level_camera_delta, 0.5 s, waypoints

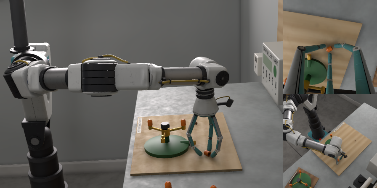R 168 694 1261, 1 100 0, -42 0 -91, 34, tips 0 -23 200, 21 12 200, -20 11 200. Base. Camera 718, -3 35 94, 100 8 0

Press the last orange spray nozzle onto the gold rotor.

R500504500500501501481t500510500i491495500m509496500 B500500500
